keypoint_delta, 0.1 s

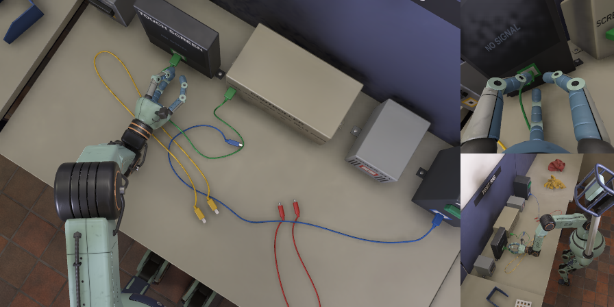R -141 1130 327, 49 10 86, 39 86 -32, 25, tips 0 -19 147, 17 10 147, -21 10 148. Base. Camera 1184, 0 99 11, 100 0 0

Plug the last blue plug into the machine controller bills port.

R504483480528503483518497485t500499500i500500500m504500499 B500500500
